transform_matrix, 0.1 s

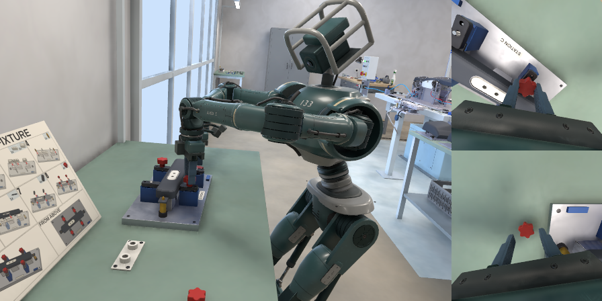R 416 -197 58, 0 0 -100, 4 100 0, 49. L 491 122 105, 0 0 -100, -17 99 0, 29. Base. Camera 622 1113 482, -22 -94 -28, -98 21 7
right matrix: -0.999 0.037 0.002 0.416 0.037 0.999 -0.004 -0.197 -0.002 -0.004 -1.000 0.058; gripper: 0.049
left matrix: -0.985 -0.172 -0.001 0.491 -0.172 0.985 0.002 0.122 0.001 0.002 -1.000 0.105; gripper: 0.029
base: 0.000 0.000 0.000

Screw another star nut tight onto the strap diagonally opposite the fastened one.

left matrix: -0.983 0.184 -0.001 0.491 0.184 0.983 0.002 0.121 0.001 0.002 -1.000 0.105; gripper: 0.000
